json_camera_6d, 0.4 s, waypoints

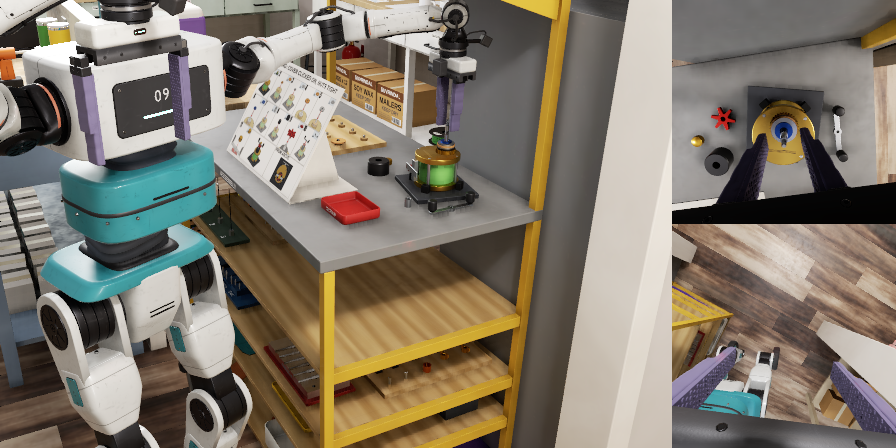R -266 -112 1026, -1 90 43, -67 31 -68, 128. L 272 -246 1831, -1 90 43, 46 38 -80, 44. Base. Camera 727, 1 -91 -43
{"right": {"position": [-0.266, -0.112, 1.026], "rotation": [0.746, 0.287, -0.601, -0.666, 0.314, -0.677], "gripper": 0.128}, "left": {"position": [0.272, -0.246, 1.831], "rotation": [0.888, -0.193, 0.418, 0.460, 0.383, -0.801], "gripper": 0.044}, "base": [0.000, 0.000, 0.000]}

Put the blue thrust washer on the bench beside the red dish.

{"right": {"position": [-0.265, -0.112, 1.026], "rotation": [0.746, 0.287, -0.601, -0.666, 0.314, -0.677], "gripper": 0.128}, "left": {"position": [0.272, -0.213, 1.847], "rotation": [0.888, -0.192, 0.419, 0.460, 0.382, -0.801], "gripper": 0.044}, "base": [0.000, 0.000, 0.000]}
